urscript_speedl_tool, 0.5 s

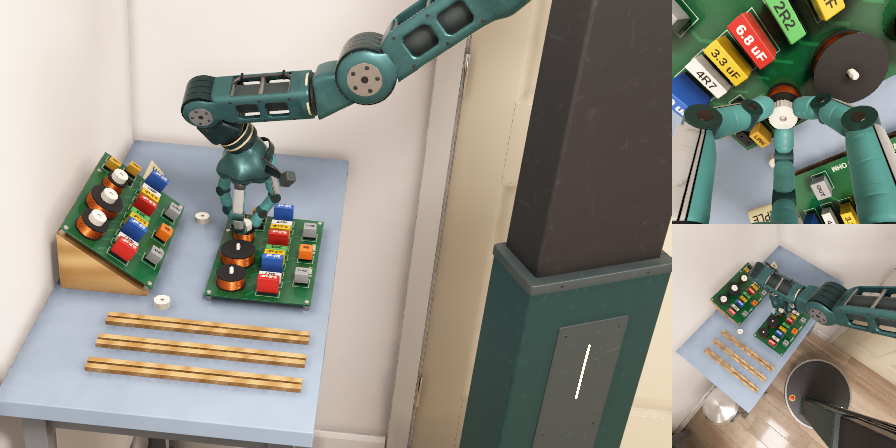R -93 898 1467, 0 100 1, -93 0 -37, 19, tips 0 -18 152, 15 9 152, -16 9 152. Base. Camera 949, 4 52 85, 100 -7 0

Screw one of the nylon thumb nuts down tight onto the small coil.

speedl(in_tool([-0.001, 0.001, 0.000, -0.01, -0.01, 2.05]), a=5)
rq_move(247)
set_thumb([0.000, 0.000, 0.000])
set_index([0.002, 0.003, 0.003])
set_middle([-0.001, -0.001, 0.001])
set_base([0.000, 0.000, 0.000])
